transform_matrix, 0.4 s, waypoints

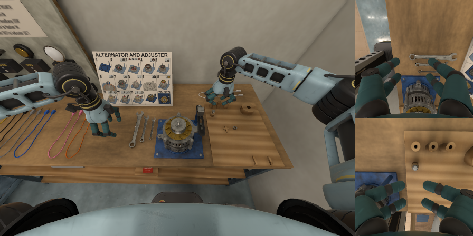R 539 -197 123, -4 0 -100, 1 -100 0, 28, tips 19 -22 109, 19 22 109, -19 22 109, -19 -22 109. L 379 259 164, 1 0 -100, 100 0 1, 55, tips 19 35 132, 19 -36 131, -19 -35 131, -19 35 131. Base. Head 0 54. Camera 127 1 577, 58 0 -81, 0 -100 0
right matrix: 0.999 0.010 -0.044 0.539 0.010 -1.000 -0.005 -0.197 -0.044 0.004 -0.999 0.123; gripper: 0.028; thumb: 0.019 -0.022 0.109; index: 0.019 0.022 0.109; middle: -0.019 0.022 0.109; ring: -0.019 -0.022 0.109
left matrix: 0.004 1.000 0.006 0.379 1.000 -0.004 -0.001 0.259 -0.001 0.006 -1.000 0.164; gripper: 0.055; thumb: 0.019 0.035 0.132; index: 0.019 -0.036 0.131; middle: -0.019 -0.035 0.131; ring: -0.019 0.035 0.131
base: 0.000 0.000 0.000
head: 0.001 0.950

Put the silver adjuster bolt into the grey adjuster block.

right matrix: 0.999 0.010 -0.038 0.540 0.010 -1.000 0.002 -0.201 -0.038 -0.002 -0.999 0.017; ring: -0.019 -0.021 0.109
left matrix: 0.004 1.000 0.005 0.379 1.000 -0.004 0.000 0.259 0.000 0.005 -1.000 0.163; thumb: 0.019 0.036 0.131; index: 0.019 -0.035 0.131; ring: -0.019 0.034 0.131
head: 0.000 0.950
